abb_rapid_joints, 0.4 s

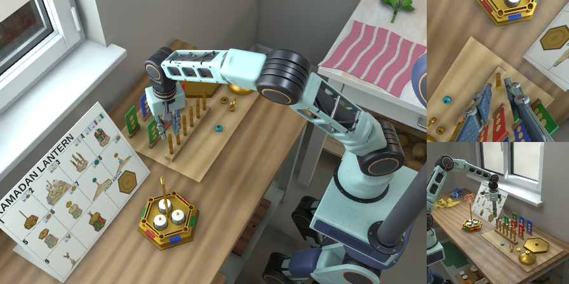R joints -34 43 -34 84 25 61 32, 586 109 165, 1 -1 -100, 61 80 0, 28. Torso joints 343. Base. Camera 70 757 1242, 29 -51 -81, -87 -50 1
MoveAbsJ [-33.6,42.5,-34.3,83.6,25.0,61.2,31.6], vmax, fine, tool0;
g_MoveTo 28.0;
Set_torso [343.0];
Set_base [0.0,0.0,0.0];

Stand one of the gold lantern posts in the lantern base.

MoveAbsJ [-31.8,44.3,-34.2,81.3,26.4,62.5,33.3], vmax, fine, tool0;
Set_base [0.0,0.1,0.0];
